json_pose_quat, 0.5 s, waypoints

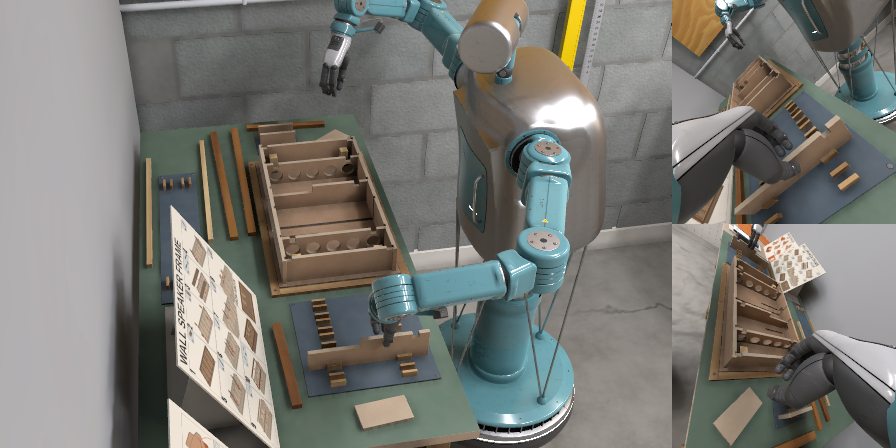R 421 -335 173, 0 0 -100, 65 76 0, 20, tips 15 29 124, 21 64 126, 4 64 125. L 472 461 70, -1 -1 -100, 0 100 -1, 19, tips 15 -30 125, 21 -65 125, 4 -64 125. Base. Camera 774 1548 1197, -15 -78 -61, -98 18 1
{"right": {"position": [0.421, -0.335, 0.173], "rotation": [0.001, -0.344, -0.939, 0.000], "gripper": 0.020, "thumb": [0.015, 0.029, 0.124], "index": [0.021, 0.064, 0.126], "middle": [0.004, 0.064, 0.125]}, "left": {"position": [0.472, 0.461, 0.070], "rotation": [0.003, 0.002, -1.000, 0.005], "gripper": 0.019, "thumb": [0.015, -0.030, 0.125], "index": [0.021, -0.065, 0.125], "middle": [0.004, -0.064, 0.125]}, "base": [0.000, 0.000, 0.000]}

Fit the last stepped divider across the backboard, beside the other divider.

{"right": {"position": [0.421, -0.335, 0.172]}, "left": {"position": [0.472, 0.461, 0.059], "rotation": [0.002, 0.002, -1.000, 0.005], "gripper": 0.015, "thumb": [0.015, -0.034, 0.125], "index": [0.021, -0.063, 0.125], "middle": [0.004, -0.061, 0.125]}}
